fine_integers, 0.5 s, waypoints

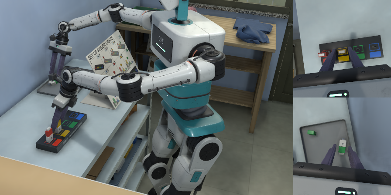R 512 -586 64, 31 21 -93, 55 -83 0, 44. L 576 -74 82, 27 -22 -94, -62 -78 0, 46. Base. Camera 708 1246 962, -33 -80 -50, -93 35 4
51186,-58631,6376,-28535,-8598,-5497,4375,57552,-7358,8160,28165,-9849,5017,4575,0,0,0

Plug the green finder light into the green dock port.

51045,-59036,5082,-28417,-8870,-5479,4375,57563,-7385,9697,28226,-9759,4993,4575,-2,-9,-1
